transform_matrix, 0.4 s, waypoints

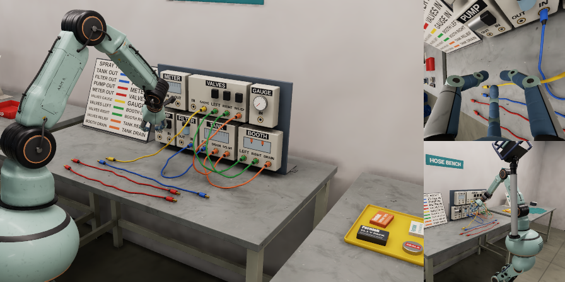R 547 27 171, 47 50 -73, -48 -55 -68, 25, tips 0 -21 146, 18 10 147, -18 10 146. Base. Camera -787 -1092 748, 79 50 -35, 53 -85 1
matrix: 0.740 -0.483 0.468 0.547 -0.672 -0.547 0.499 0.027 0.015 -0.684 -0.729 0.171; gripper: 0.025; thumb: 0.000 -0.021 0.146; index: 0.018 0.010 0.147; middle: -0.018 0.010 0.146
base: 0.000 0.000 0.000

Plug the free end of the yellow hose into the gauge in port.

matrix: 0.968 -0.195 0.156 0.511 -0.249 -0.742 0.622 0.109 -0.005 -0.641 -0.768 0.105; thumb: 0.000 -0.020 0.146; index: 0.018 0.010 0.146; middle: -0.018 0.010 0.147
